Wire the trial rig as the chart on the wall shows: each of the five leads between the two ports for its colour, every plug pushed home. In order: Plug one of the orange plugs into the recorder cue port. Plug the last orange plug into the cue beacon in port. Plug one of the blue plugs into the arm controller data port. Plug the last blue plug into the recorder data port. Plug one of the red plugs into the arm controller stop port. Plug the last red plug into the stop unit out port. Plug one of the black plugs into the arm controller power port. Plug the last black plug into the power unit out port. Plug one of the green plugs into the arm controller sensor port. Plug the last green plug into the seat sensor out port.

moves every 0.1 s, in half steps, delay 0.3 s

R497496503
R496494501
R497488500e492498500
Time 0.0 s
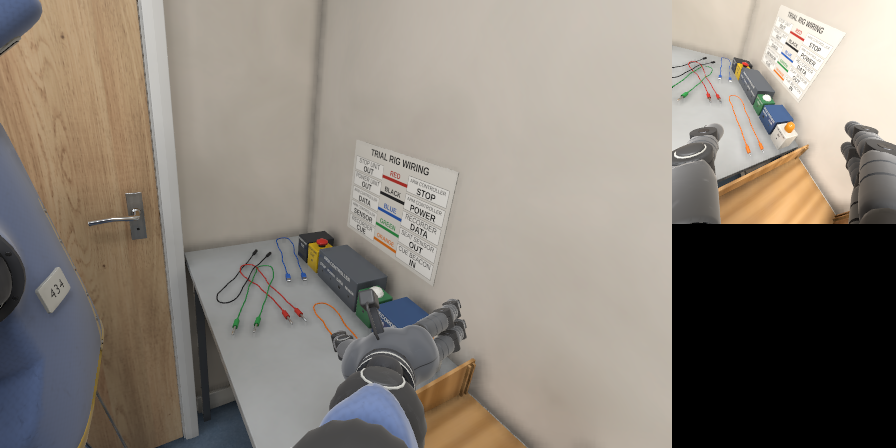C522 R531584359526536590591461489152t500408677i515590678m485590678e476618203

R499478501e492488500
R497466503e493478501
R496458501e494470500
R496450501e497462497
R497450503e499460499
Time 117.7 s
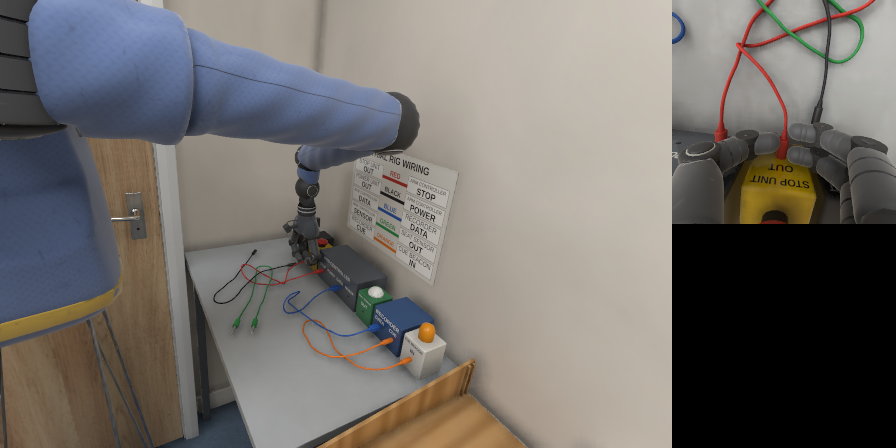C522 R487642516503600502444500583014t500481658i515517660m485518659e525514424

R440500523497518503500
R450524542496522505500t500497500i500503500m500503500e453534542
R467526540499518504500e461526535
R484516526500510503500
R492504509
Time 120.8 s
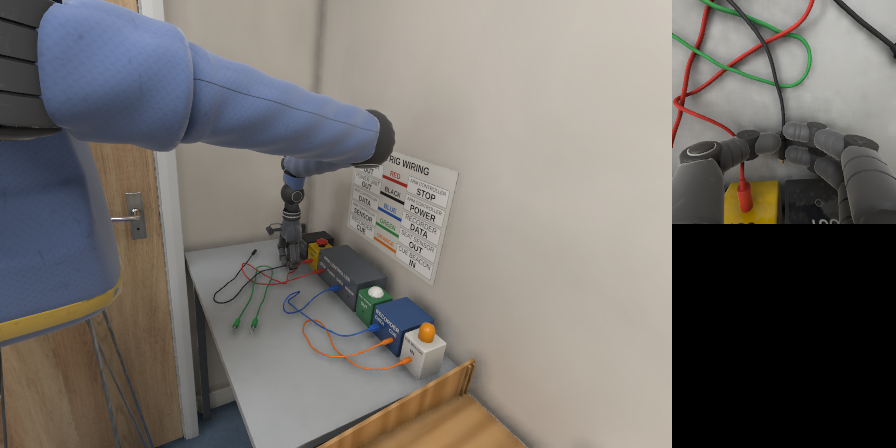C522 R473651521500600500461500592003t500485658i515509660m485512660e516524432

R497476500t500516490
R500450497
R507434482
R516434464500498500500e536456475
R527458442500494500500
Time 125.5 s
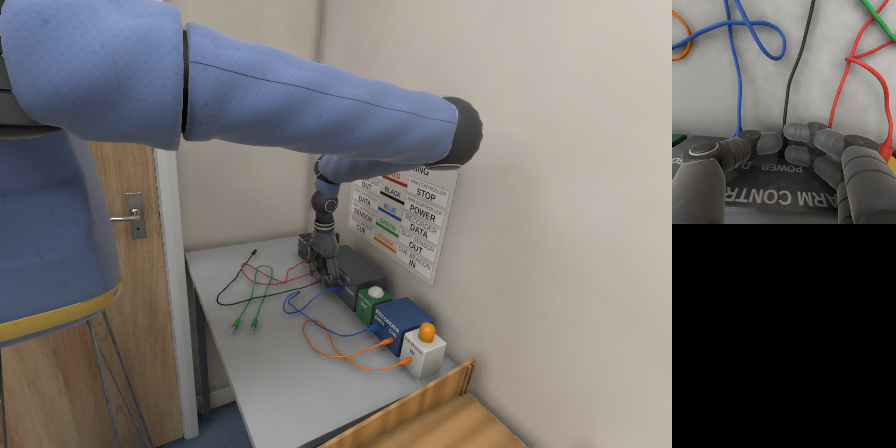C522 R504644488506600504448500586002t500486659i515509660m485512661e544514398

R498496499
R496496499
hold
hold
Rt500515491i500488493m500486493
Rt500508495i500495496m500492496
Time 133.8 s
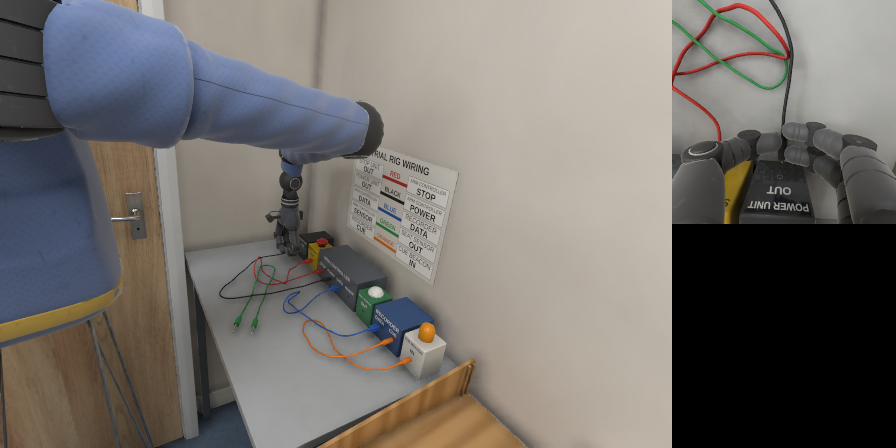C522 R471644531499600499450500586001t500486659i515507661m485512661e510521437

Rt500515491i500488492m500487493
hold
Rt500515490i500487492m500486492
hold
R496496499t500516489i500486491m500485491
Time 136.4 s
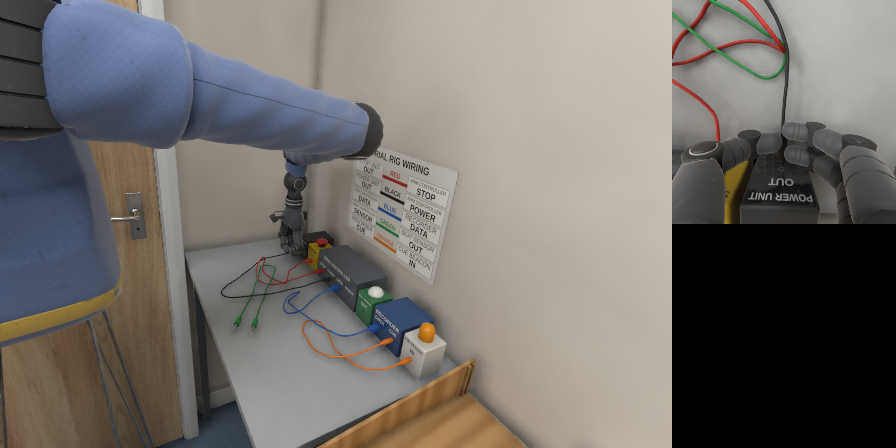C522 R474644532499600499451500587001t500486659i515507661m485511661e510521437

R506496505500498500500e491484511
R509498505501496498500t500514491i500488492m500487493e494486508
R512498504501496498500t500515490m500486492e494490508
R513498506t500517489i500486491m500485492e494496508
R517498508500500500500
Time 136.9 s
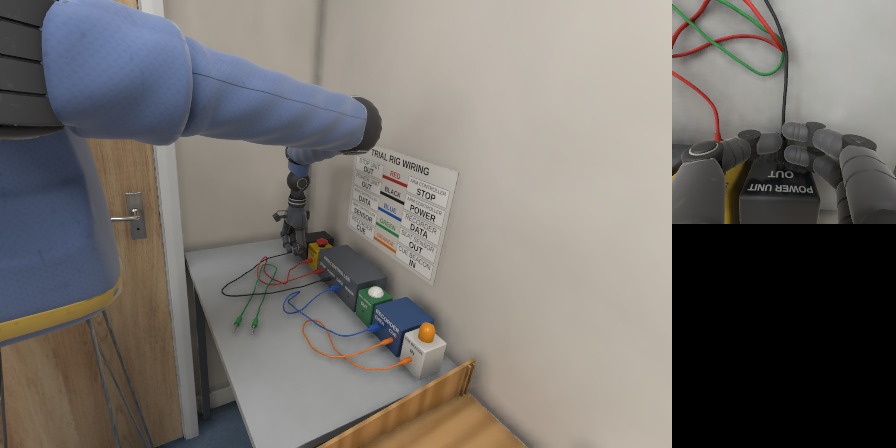C522 R475644533499600499450500587001t500486659i515507661m485511661e509518439

R518498509
R514498509
R498498499
hold
hold
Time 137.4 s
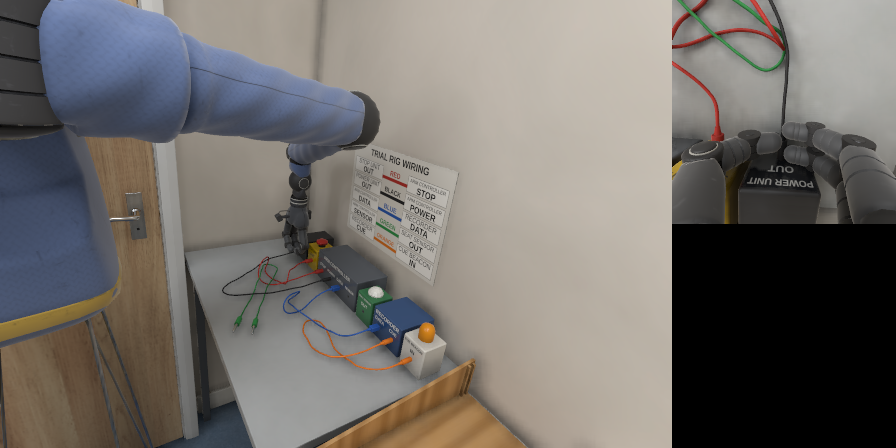C522 R477644534499600499449500586001t500486659i515507661m485511661e508517439

hold
hold
hold
hold
R498498499
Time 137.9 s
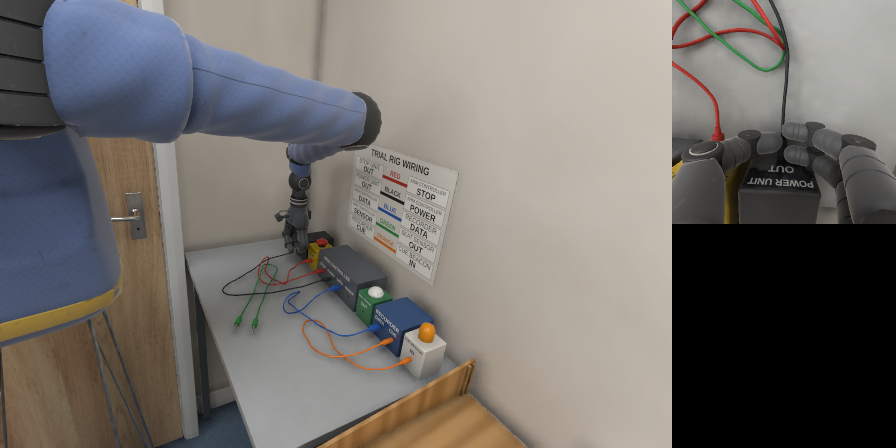C522 R477644534499600499449500586000t500486660i515507661m485511661e509517439

hold
R497498497t500516490m500486492
Rt500513492i500489493m500488493
hold
Rt500514491i500488492m500487493
Rt500515491
Rt500511493i500492494m500490494
R498498499t500504497i500501497m500497497
Rt500499499i500507499m500502499
Rt500498499i500507499m500503499
Ri500506499
R496496499t500497500i500505500m500504500
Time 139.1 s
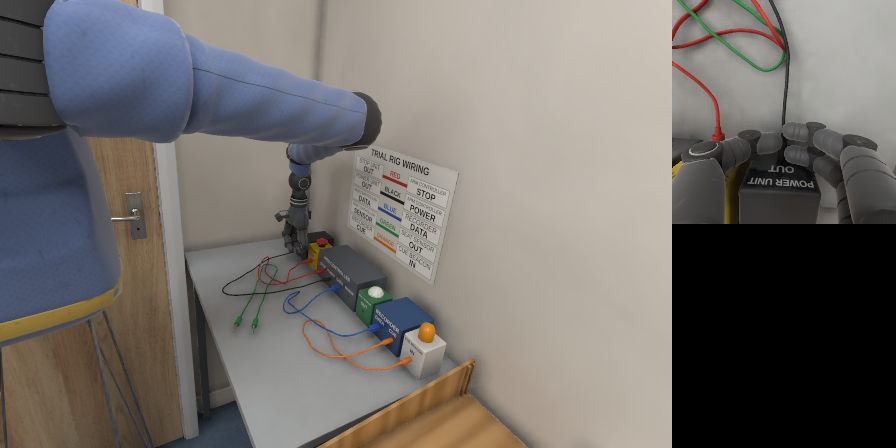C522 R477643534499600499449500586004t500485659i515511660m485513660e509517439

R493482497t500496500i500504500m500504500
R485466490500498500500i500503500m500504500
R464460468500486500500t500497500i500503500m500503500
R446462446500468500500t500497500i500503500m500503500
R458474438500444500500e525462482
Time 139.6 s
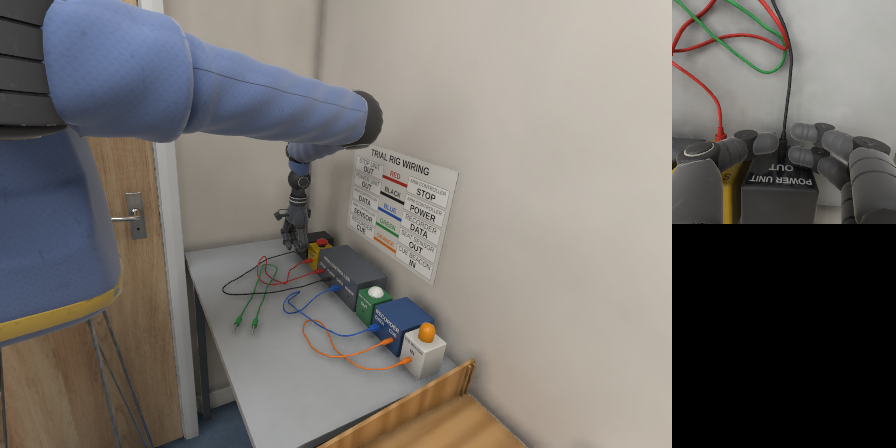C522 R475639532499600500448500585014t500481658i515517660m485518660e510514438

R480490435500422500500m500501500e526458480
R490500436499412502500e525460479
R492500437499412502500
R492498437499412502500
R492500434499412502500
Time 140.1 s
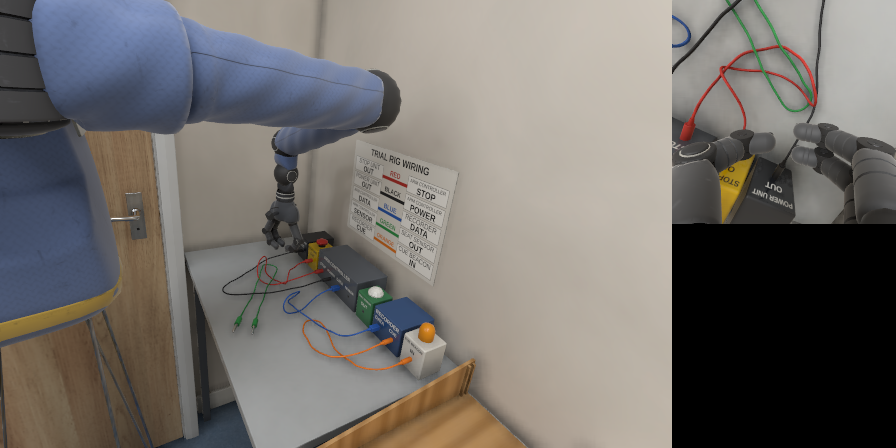C522 R467635516500600500410500544019t500478658i515520660m485520660e518504433

R493498438499414502500e515456484
R492500440499414502500t500499500i500501500m500501500
R493498438500414500500
R492500437500412500500
R492500437499412502500e507460488
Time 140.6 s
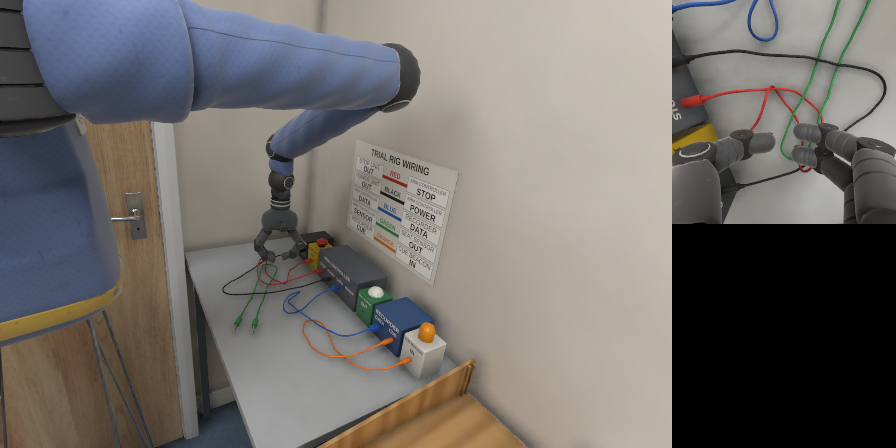C522 R465635499499600500408499462020t500478658i515520660m485520660e523492428

R492498440499414502500e502456491
R492498440500414500500e503460490
R491500438500412500500e516484480
R492498437499412502500e524502473
R493498438499414502500t500499500i500501500m500501500e524502473
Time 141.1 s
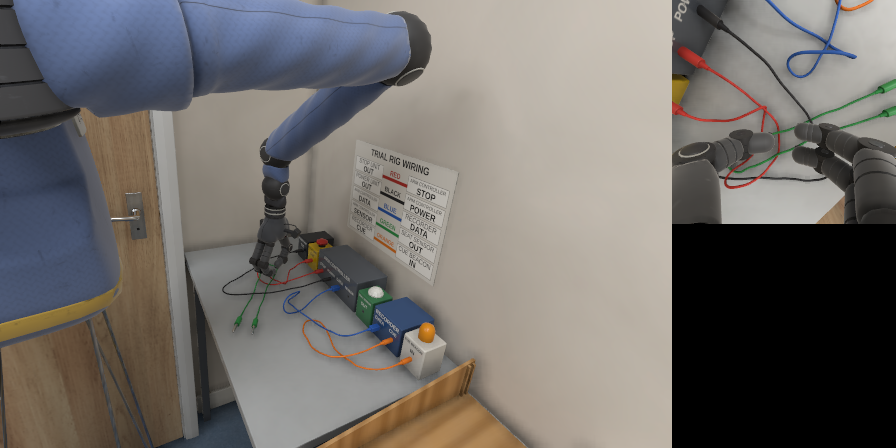C522 R464636482500600500467500406021t500478658i515521660m485521660e524480424

R493500438500414500500e525512472
R491500438500412500500e519506477
R491500438500412500500e528516469
R491498438500412500500e529514467
R492500437500412500500e520500475
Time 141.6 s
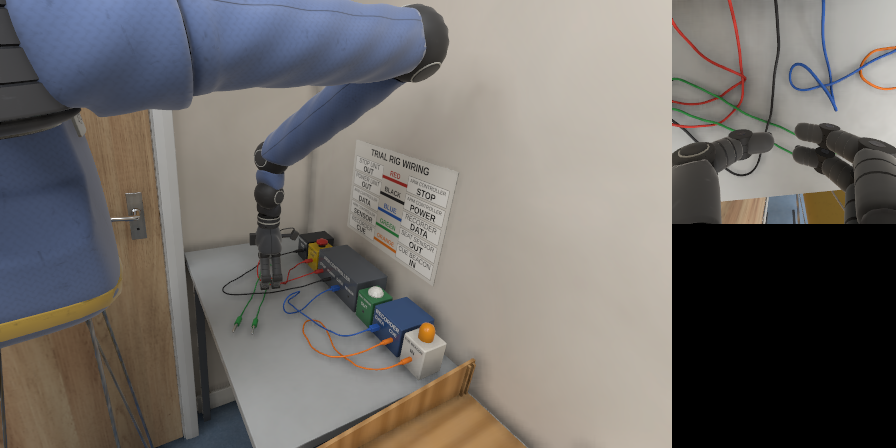C522 R462636463500600500556500417022t500477658i515522660m485522660e530480417

R492500440498414499500e523520472
R492502440498414499500e525526469
R494510441500418500500
R494520459500442500500e515532481
R495530478497468500500e520560478
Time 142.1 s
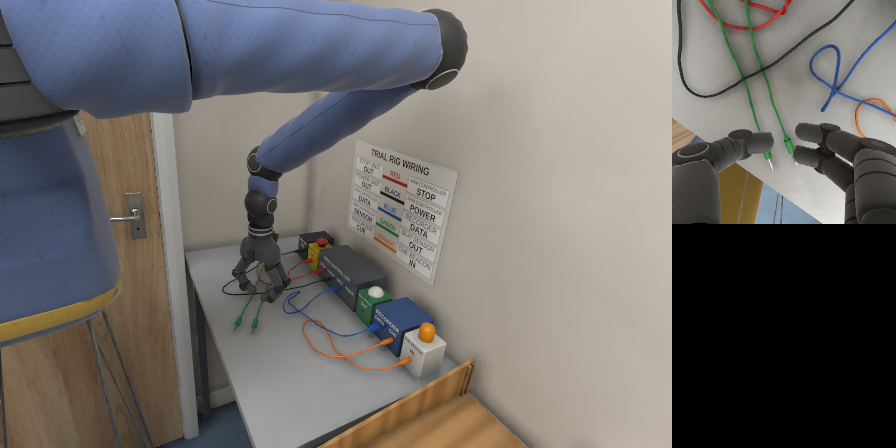C522 R461637446500600500599500486023t500477658i515522660m485522660e537484410

R496522492499486502500e515546481
Re509514489
hold
hold
hold
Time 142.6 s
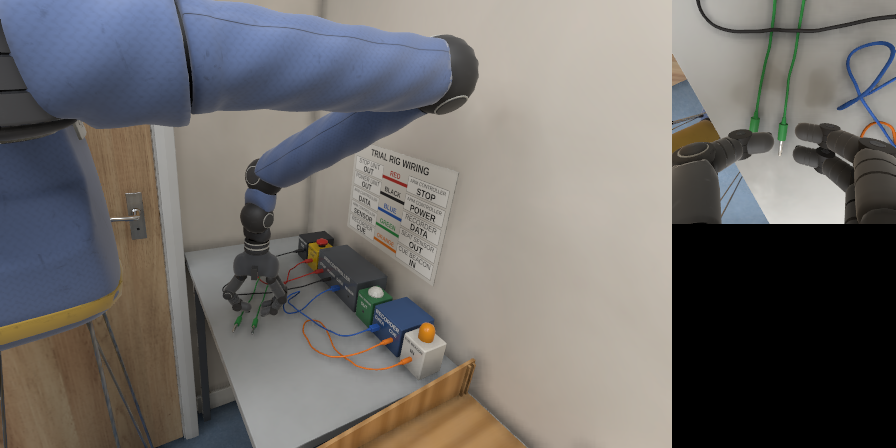C522 R461642441499600500600501509023t500477658i515522660m485522660e540492406

hold
hold
R499496502
hold
hold
hold
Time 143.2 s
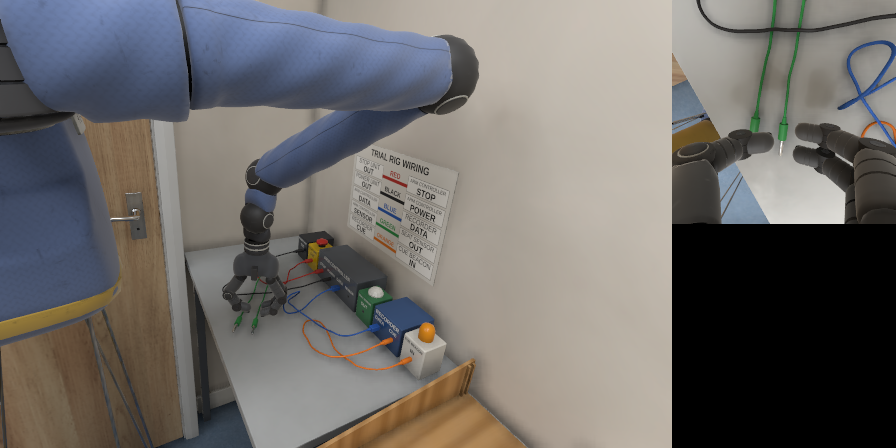C522 R461642441499600500600501508023t500477658i515522660m485522660e540492406

R498520506501498506500t500501500i500499500m500499500
R500542510498496512500
R499542507498498509500
R497530503
R496516502
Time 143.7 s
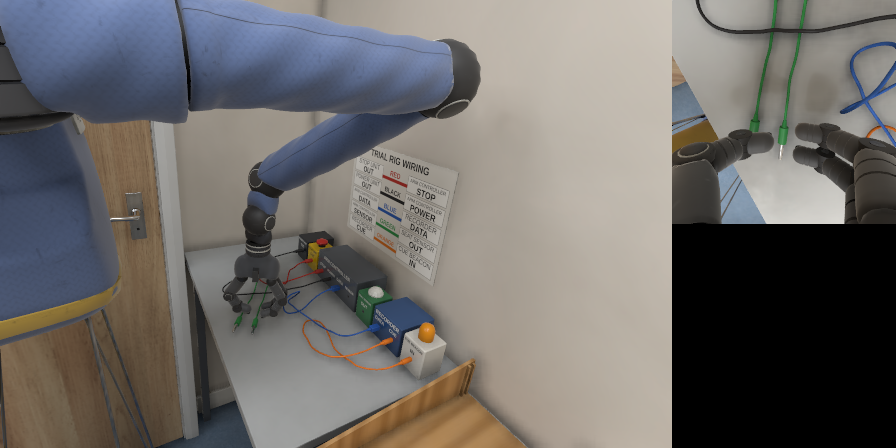C522 R461646442495600499599505510021t500477658i515521660m485521660e542496403

hold
Rt500503501i500496500m500495500
Rt500504501i500495500
Rt500504501i500495500m500495500
Rt500504500i500495500m500495500
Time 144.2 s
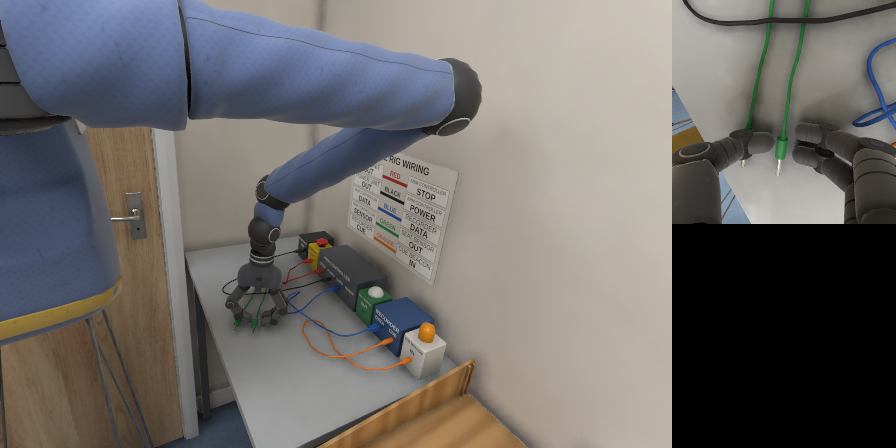C522 R460651443493600499599507510019t500479658i515520660m485520660e542500403

Rt500504500i500495500m500495500
Rt500504500i500495500m500495500
Rt500504500i500495500m500495500
Rt500499500i500495500m500499499
Rt500502498i500498499m500497498
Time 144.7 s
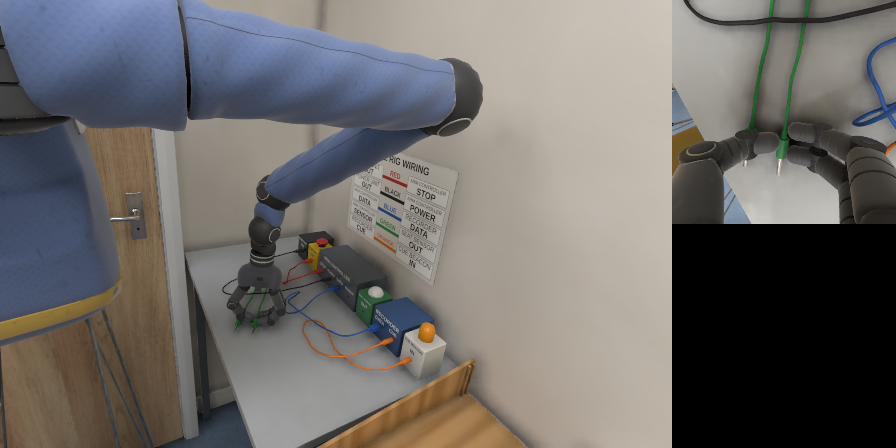C522 R460651443493600499599507510006t500484659i515512660m485513661e543500403

Rt500508494i500495496m500493495
Rt500514492i500491494m500489494
Rt500516491i500489493m500487493
Rm500486492
R497500500500500500500t500516490i500488493m500485492
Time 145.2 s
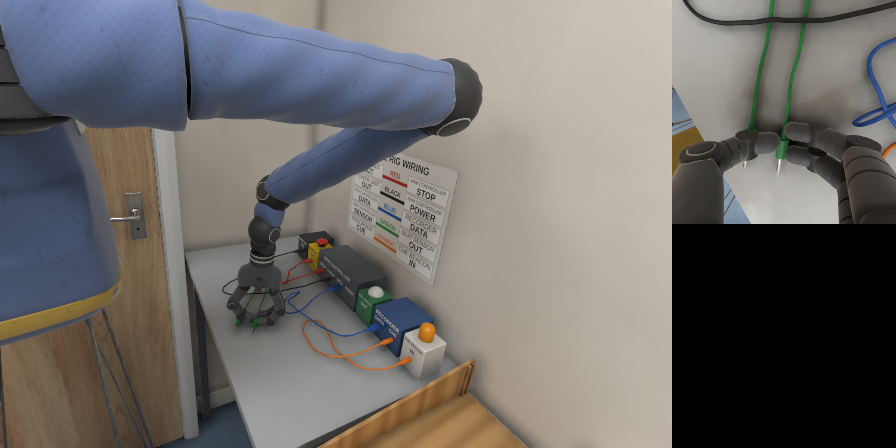C522 R461651443493600499599507510004t500484659i515510660m485513660e542500403

hold
hold
R497472500501512496500
R497444500501528493500
R500424500499544492500
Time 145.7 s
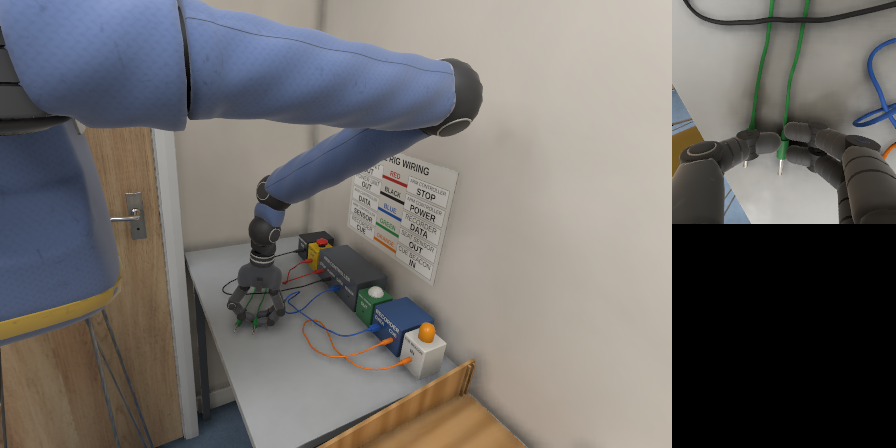C522 R460651443493600499599507510004t500485659i515509660m485513661e543501403

R504420501499558492500
R512438504498572493500e503460490
R519464508498582496500e509478482
R527484509498584499500e513502474
R528492510498584499500e518508471
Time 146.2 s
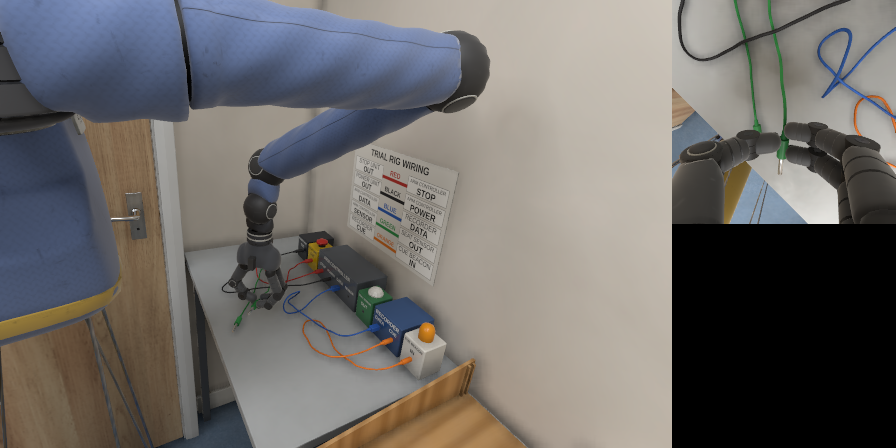C522 R463633443500600500590500457004t500485659i515509660m485513661e543489401

R528500507498586499500e517514473
R527502509501586498500
R525504507501584498500
R528500510501584498500
R528502510500584500500e517520473
